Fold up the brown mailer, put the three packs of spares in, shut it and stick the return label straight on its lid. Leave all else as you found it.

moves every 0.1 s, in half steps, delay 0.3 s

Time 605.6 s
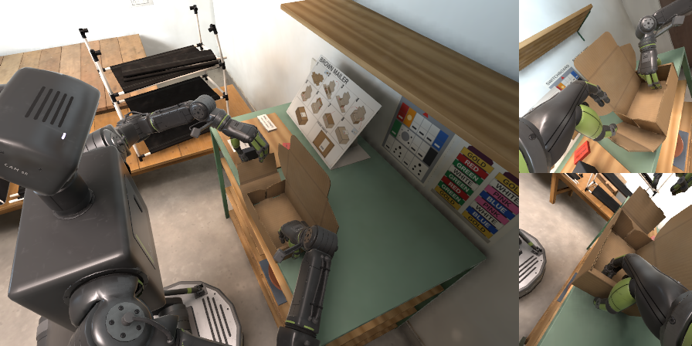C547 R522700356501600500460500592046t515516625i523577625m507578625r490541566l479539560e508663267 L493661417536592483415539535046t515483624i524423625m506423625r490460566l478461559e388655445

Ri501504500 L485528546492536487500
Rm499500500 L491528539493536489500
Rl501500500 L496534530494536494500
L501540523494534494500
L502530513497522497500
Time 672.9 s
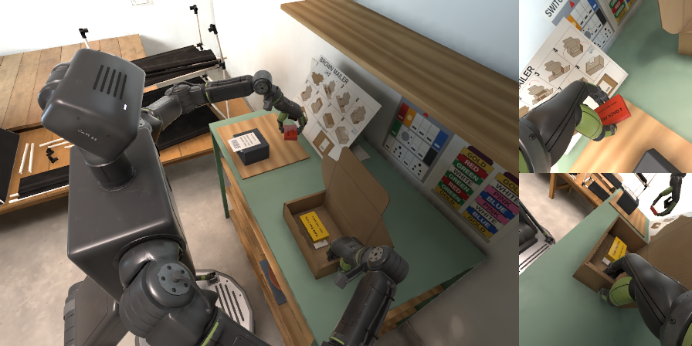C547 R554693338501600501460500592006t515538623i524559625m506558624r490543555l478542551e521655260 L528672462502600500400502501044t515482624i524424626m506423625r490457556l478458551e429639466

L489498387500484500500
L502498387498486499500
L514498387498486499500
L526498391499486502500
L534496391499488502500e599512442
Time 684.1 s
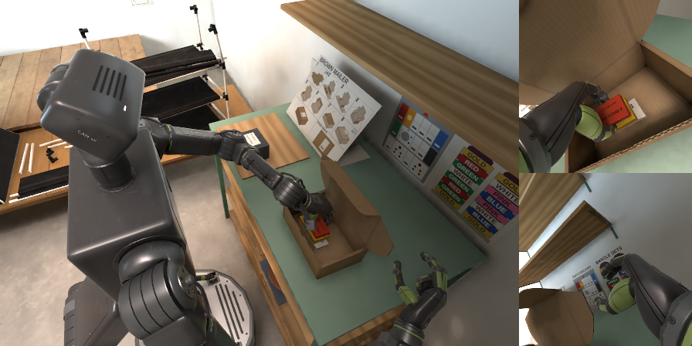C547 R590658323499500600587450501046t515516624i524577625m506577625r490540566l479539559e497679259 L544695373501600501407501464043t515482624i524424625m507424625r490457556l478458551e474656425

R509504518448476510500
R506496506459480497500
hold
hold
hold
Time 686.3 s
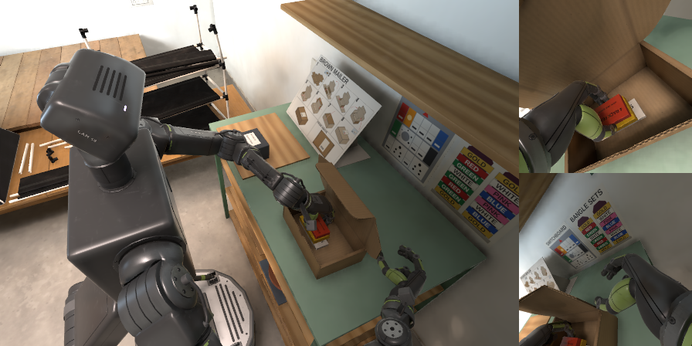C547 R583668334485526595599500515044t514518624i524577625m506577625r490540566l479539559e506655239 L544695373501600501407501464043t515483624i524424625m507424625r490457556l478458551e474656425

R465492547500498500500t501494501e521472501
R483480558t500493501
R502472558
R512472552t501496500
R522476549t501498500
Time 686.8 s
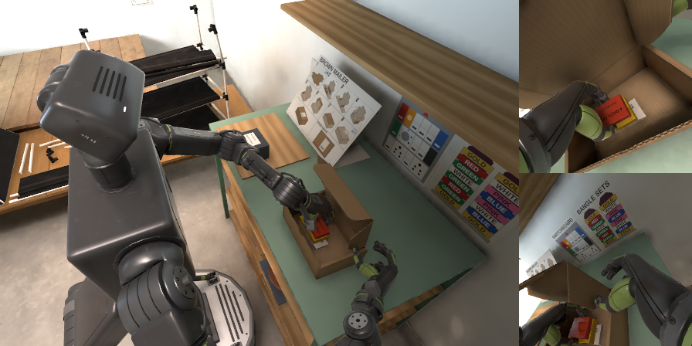C547 R569670340485526595599500516043t515519624i524577625m506577625r490540566l479539559e504650234 L544695373501600501407501464044t515483624i523424625m507424625r490457556l478458551e474657425

R526482549t501503500i500497500m500497500
R520490536499500497500t501506500i500496500m500495500
R507494517t501501500i500496500
R499498504i500496500m500495500
R494498500i500496500m500495500
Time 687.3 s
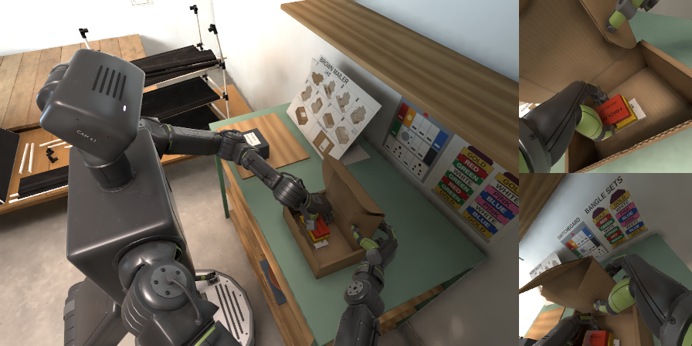C547 R573664354484525595599500516049t514512625i524577625m506577625r490540566l479539559e518637242 L544695373501600501407501464044t515483624i523424625m507424625r490457556l478458551e474656425

R491498501i500496500m500495500
R491498501i500496500m500495500
R491498501i500496500m500495500
R491498501i500496500m500495500
R489498501i500496500m500495500
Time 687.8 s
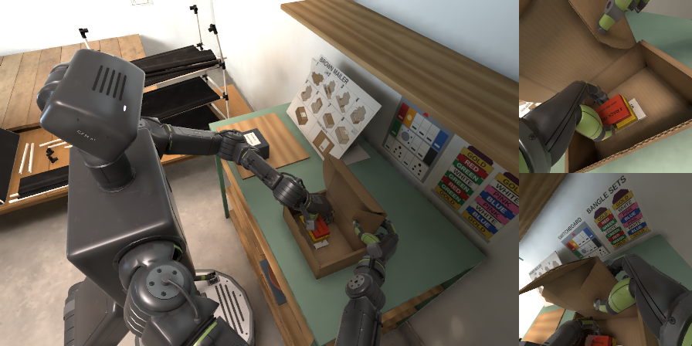C547 R573663356485526595599500516041t514513625i524570625m506569625r490540566l479539559e520635244 L544695373501600501407501464044t515483624i523424625m507424625r490457556l478458551e474656425

R489498501i500496500m500495500
R491498501i500496501m501500500
Ri500496501
Ri500495500m500501499
Rt501507500i499497499m499497499
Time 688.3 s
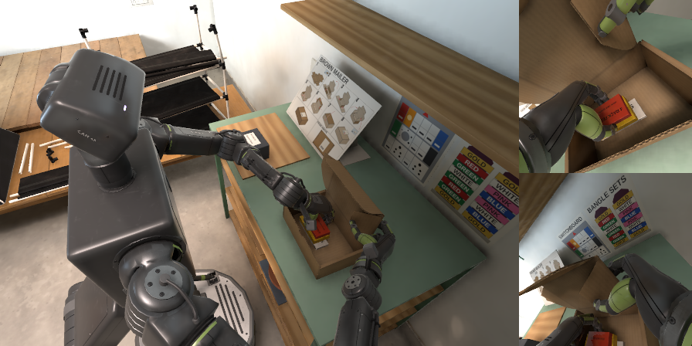C547 R571664355485526595599500516035t514513625i524564625m506562626r490540566l479539559e520633243 L544695373501600501407501464044t516483624i523424625m507424625r490457556l478458551e474656425

R497498503t502519497i499493497m499492497r500501498l500500499
Rt503529494i498489495m499487495r500500497l500500497
Rt503529492i498487494m499487494
Rt502520494i498487495m499487494r500500497
Rt500512497i498489497m500488496r500500497l501501498
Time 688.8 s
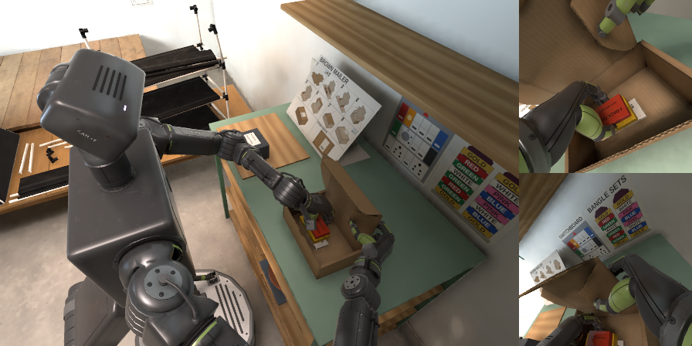C547 R571663356485526595599500516028t514517624i524560625m506561625r490540566l479539559e520633243 L544695373501600501407501464044t516483624i523424625m507424625r490457556l478458551e474656425

Rt500512496l501501498
Rt501515496i497488497m500487495r500500497l501501498
Rt501518494i497487496m499486494l500500498
Rt501519493m498485493r500500497l500500498
Rt501521493i498487495m499485493l500500498
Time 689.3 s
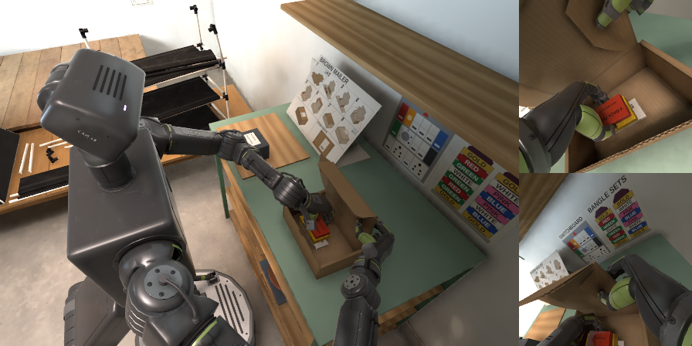C547 R571663356485526595599499516004t515533622i523550623m506552623r491540561l479540555e520633243 L544695373501600501407501464044t516483624i523424625m507424625r490457556l478458551e474656425

R497502503499500502500
Ri501486494r499501499l500501499
hold
Rt501523492l500501499
Ri500488494r500501499
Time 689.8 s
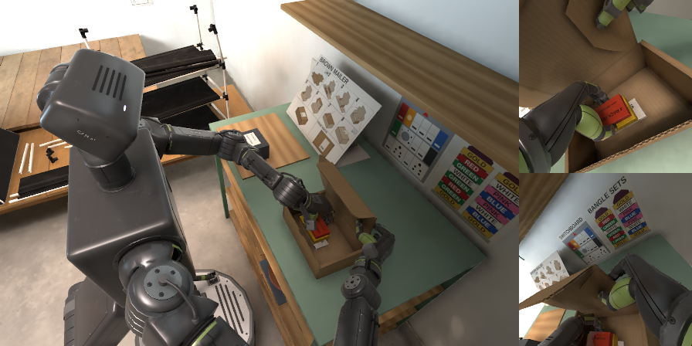C547 R571663355485526595599500516003t514531623i517548624m505550625r491540558l479540552e520633243 L544695373501600501407501464044t516483624i523424625m507424625r490457556l478458551e474656425

R494500504
Rt500523492i498490495r500501499
Ri496495498r500502499
hold
Ri498491496m499486491 Lt503472493
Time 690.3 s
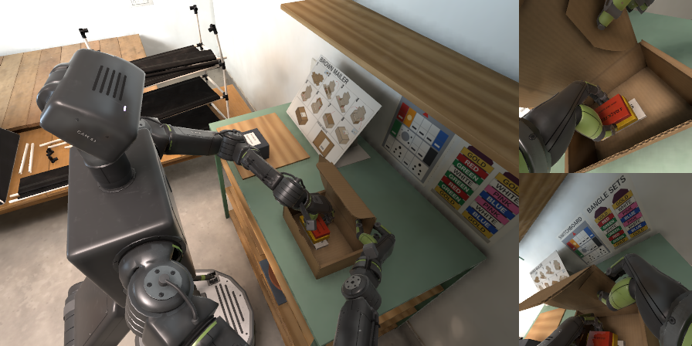C547 R571663355485526595599500516002t514530623i526546624m505549625r490541557l478542551e520633243 L544695373501600501407501464044t515483624i523424625m507424625r490457556l478458551e474656425

hold
hold
hold
hold
hold
Rt500520494i497492496m498487492
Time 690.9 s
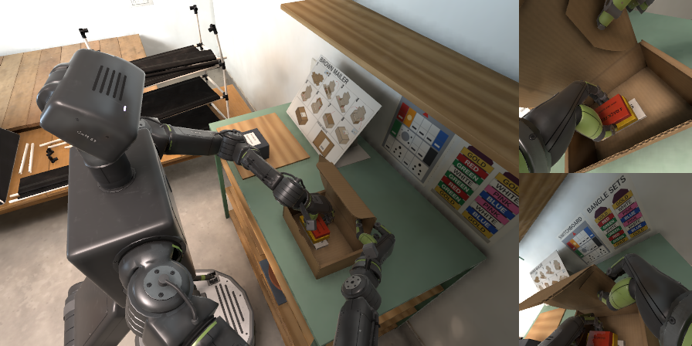C547 R571663355485526595599500516003t514531623i523548625m507550625r490543556l478542551e520633243 L544695373501600501407501464044t515483624i523424625m506424625r490457556l478458551e474656425

Rt500509498i499496499m499494497
Rt500499500i500501500m500501500
Rt500498500i500503500m500502500
Rt500496500i501505501m500504500
Rt500494500i501516500m500514500r500499502l500499502
Rt501494500i501515498r500498506l500498505
Rt501495500i500517497m500509500r500499505l500499504
Rt501495500i500510499m500504500r500499503l500499502
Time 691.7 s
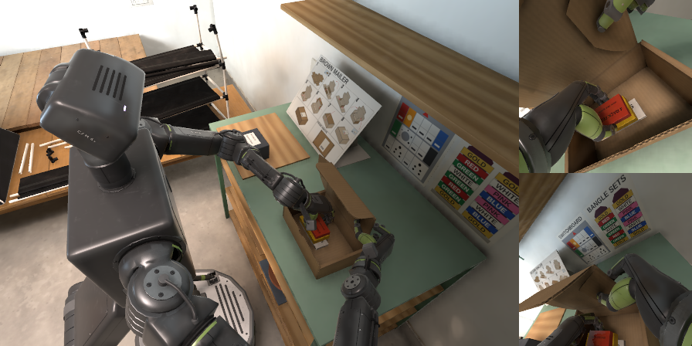C547 R571664356484526595599500516010t514527624i524550626m507553625r490543556l478542551e520633243 L544695373501600501407501464044t515483624i523424625m506424625r490457556l478458551e474656425

R501498498t501496500i500505501m500503500r500498503l500500502
R502498494t502495501i500502502m500504501r500498504
R498498480t502496501m500503500r500499503
R489498463r500500502l501500502
R485500451
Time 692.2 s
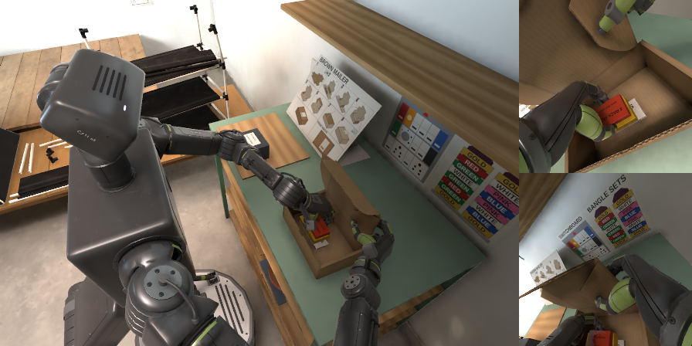C547 R571664355484526595599500516036t515517624i524569625m507567625r490540563l478540556e519633242 L544695373501600501407501464044t515483624i523424625m506424625r490457556l478458551e474656425

R490500448t500505500r500501501l501499502
R494500449t499508500
R497496451m500499500
R500496443t499503500i499499500l500500501
R502498431t500510498i499494499m499495499r500500499l500500499
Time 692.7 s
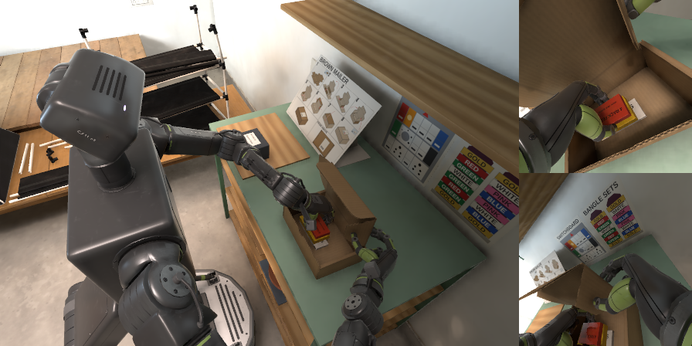C547 R570664344484526595599500516038t516517625i524570626m507570625r490540566l479539559e510641235 L544695373501600501407501464044t515483624i523424625m506424625r490457556l478458551e474656425

R502498423502502501500t500503500i500499500m499500500r500500501l500500501
R504498425i500501500m500501500
R504498451500500500500r500500501l500500501
R500496481
R500496500
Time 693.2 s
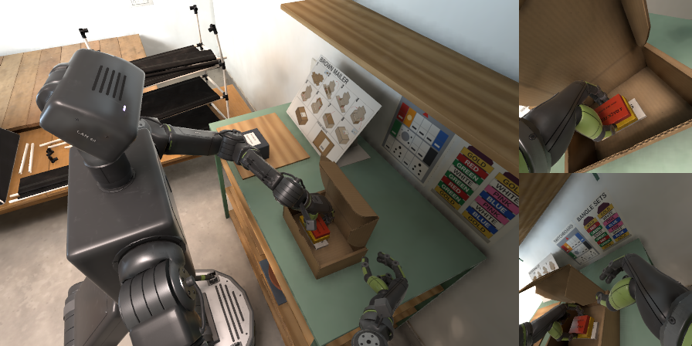C547 R570664326485526595599500516026t515526624i524567625m506567625r490540566l479539559e497647228 L544695373501600501407501464044t515483624i523424625m506424625r490457556l478458551e474656425

hold
Lt502476495i499514497m500511496
L495506503t501490499i499506499m500505499
L495500503t500501500i500499500m500499500
L496498501t500503500i500497500m500497500
L496498501t500504500i500496500m500496500
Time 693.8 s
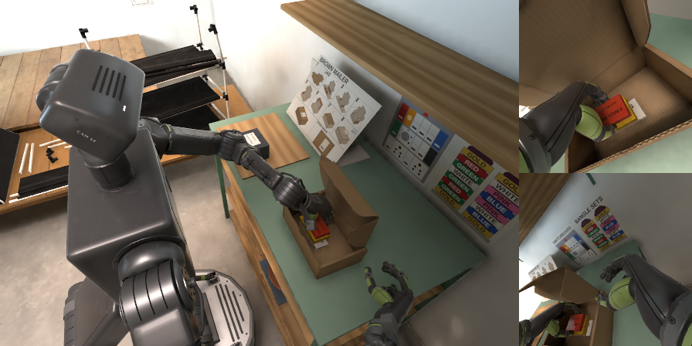C547 R571664322485526595599500516030t515525625i523569626m506569625r490540567l479539560e494648226 L544695373501600501407501464044t515483624i523424625m507424624r490457556l478458551e474656425

R496496501 Lt500505500i500495500m500495500r500502503l500501503
Lt500503500r500501503
Li500499500m500499501r500502506l501502506
Lt500502500i500497500m500498501r500501503l501501503
Li500498500
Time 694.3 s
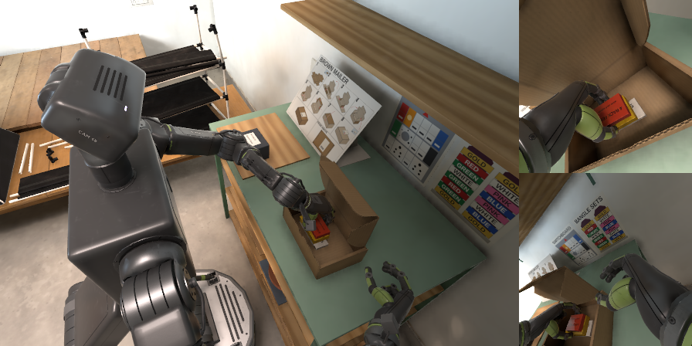C547 R571664322485526595599500516030t515525625i523569626m506569625r490540567l479539560e494648226 L544695373501600501407502464056t515489624i523418625m507418625r490458558l478459553e474657425

Lr500500502l500500502
Ll500500503
R496498501t500503500i500497500m500497500 L497496501r500500502l500500502
R473496504489496494500t500506499m500498500r500500499l500500499 L497476503r500500502l501500502
R445494507474492489500t500502500m500498500 L493448502498500499500r500500502
R429492510466490487500m500499500 L476426509493498496500
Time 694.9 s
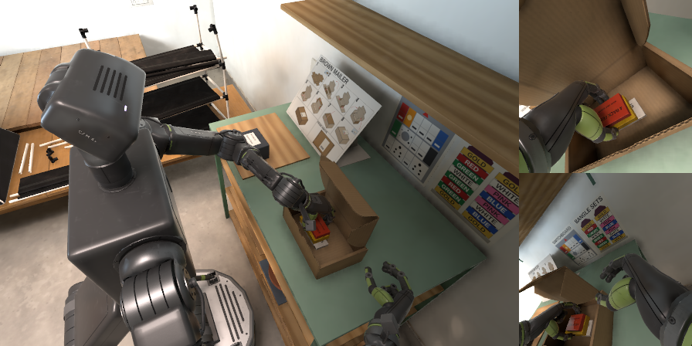C547 R571664322485526595599500516030t515525625i523569626m506569625r490540567l479539560e494648226 L544695373501600501407502464060t515490624i523416625m507416626r490459563l478461558e474657425

R427494511465488486500 L456418517487498494500r500501501e489480539
R438494515468488487500l500500501 L451432528484498492500r500501501
R453494516474490489500 L457450534480498491500
R460496518476492490500 L462464538478496491500
R463500528472490491500 L465470549474496489500
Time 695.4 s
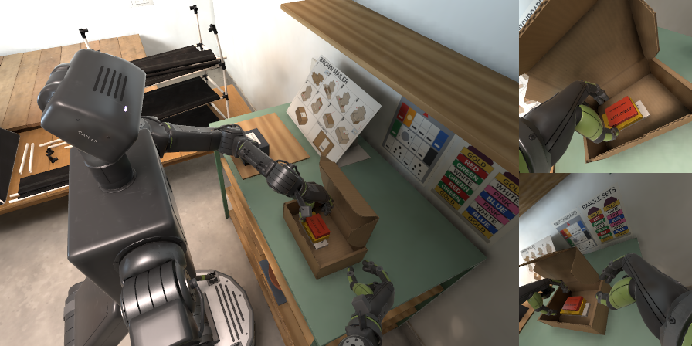C547 R556665323481550584597495524024t515527625i523566626m506567625r490540566l479539559e494624220 L538679375505600495407503463060t515491624i523416625m507416626r490459565l479461559e471653433

R469500542468490487500 L467472561469496485500
R475502551467490485500 L469476568465496484500
R478502554465490486500 L469478568465496484500e394506564
R478502554465490486500 L475482568465496484500
R476504553465488486500 L482484566465494484500
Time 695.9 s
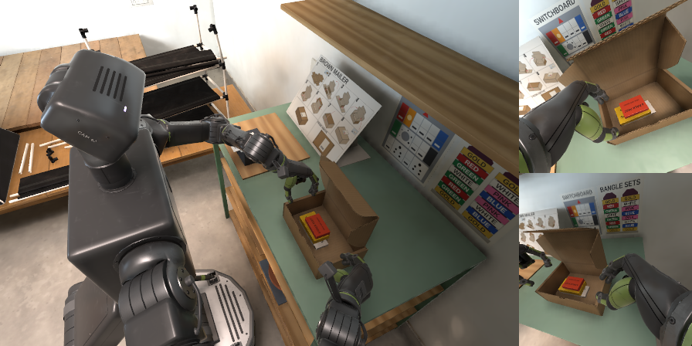C547 R547666329481570569594493533024t515527625i523566626m506566625r490540566l478539560e496627221 L530671386515595475409504460060t515491624i523416625m507416626r490460566l479461559e457656445

R476506553465488486500 L495488566465494484500
R477506556463488486500 L505492567466496482500
R482510566463488486500 L513496568466496482500
R489514578465488486500 L516498566465496484500
R496520594465490486500 L520498566465494484500
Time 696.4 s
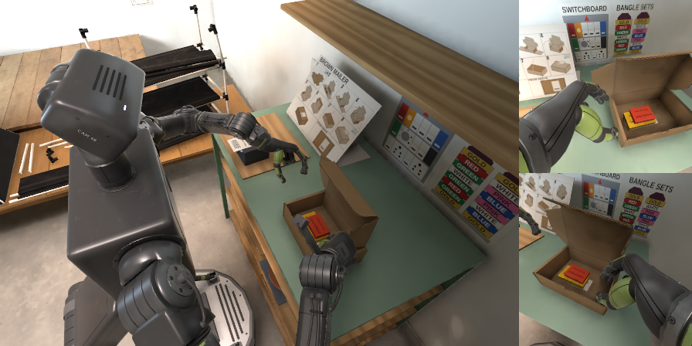C547 R541668341486590542589493545024t515527625i523566626m506566625r490540566l478539560e510648238 L525665402531579447411504454060t515491624i523416625m507416626r490460566l479461559e430656458

R506526603465490484500 L523498563466494482500
R516546592473490487500 L539502555466496482500
R525566570482494492500 L558506549466496482500t500496500i500504500m500504500
R523566537491498497500e498514537 L577510534469494485500t500495500i500505500m500505500
R515552511e494512506 L590512519473494487500t500495500i500505500m500505500
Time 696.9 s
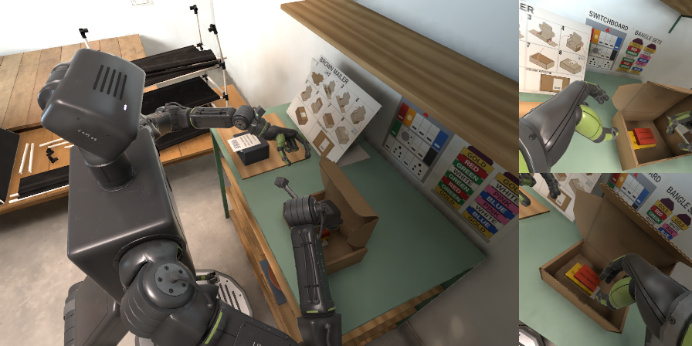C547 R540674363496600509584498555024t515527625i523566626m506566625r490540566l478539560e526655273 L531664419544553428414502449060t515491624i523416625m507416626r490460566l479461559e416655460

R507540498 L589510504482498492500t499500500i501500500m500501500
R499536496 L577506496493498496500t500494500i500503500m500503499
R499522497501500498500 L547502492t500499500i500502500m500502500
R497518495 L517500493500500500500t500494499i499504500m500504499
Lt499500500i500501500m499500500
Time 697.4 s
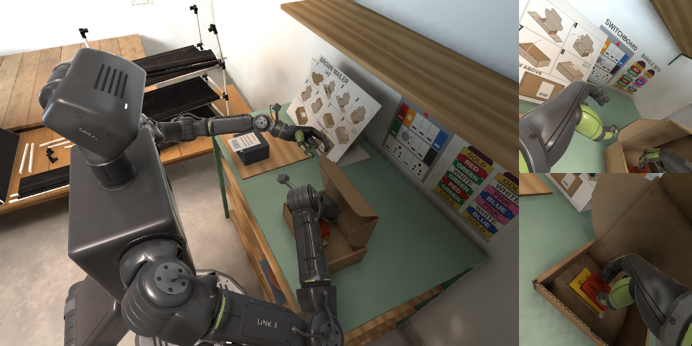C547 R545688373499600499582501557024t515527625i523566626m506566625r490540566l478539560e526658284 L551666429552527419416500446050t515486624i524421625m507421626r490460566l479461559e430664453

hold
Lt500502500m500499500
Ri501501500
hold
L501498498
hold
